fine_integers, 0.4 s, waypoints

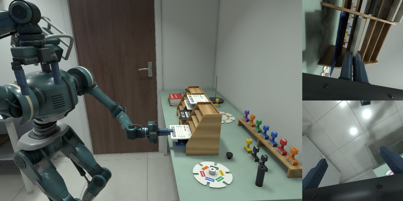R 356 -323 447, 0 0 -100, 0 100 0, 110. L 656 126 90, 96 29 1, -1 1 100, 4. Base. Camera 878 -765 594, -33 88 -33, 94 33 -4
35644,-32256,44739,0,-31414,-2,11000,65559,12570,9040,10413,14232,14230,400,0,0,0

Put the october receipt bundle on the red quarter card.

35630,-32269,44827,-2,-31417,-1,11000,57628,14018,10040,10392,14219,14268,0,-43,110,0
